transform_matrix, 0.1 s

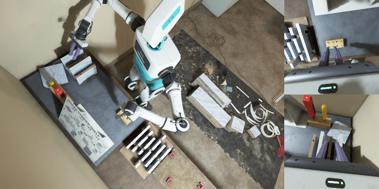R 554 -260 233, 54 16 -83, 28 -96 0, 34. L 382 301 184, 0 0 -100, 30 -96 0, 19. Base. Camera 570 464 1317, -30 -22 -93, -87 45 18
right matrix: 0.792 0.283 0.540 0.554 0.233 -0.959 0.161 -0.260 0.564 -0.001 -0.826 0.233; gripper: 0.034
left matrix: 0.955 0.296 0.001 0.382 0.296 -0.955 -0.001 0.301 0.001 0.002 -1.000 0.184; gripper: 0.019
base: 0.000 0.000 0.000

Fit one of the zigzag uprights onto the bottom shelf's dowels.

right matrix: 0.793 0.282 0.540 0.554 0.232 -0.960 0.159 -0.260 0.563 -0.001 -0.827 0.226
left matrix: 0.955 0.296 0.001 0.382 0.296 -0.955 -0.002 0.301 0.001 0.002 -1.000 0.184
